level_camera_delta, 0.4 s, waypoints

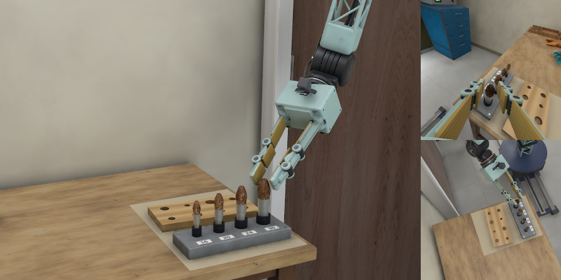R 125 401 1172, -49 59 -64, -79 0 61, 37. Camera 1311, 0 27 96, 100 -1 0

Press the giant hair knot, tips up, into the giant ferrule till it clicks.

R538453549500500500553
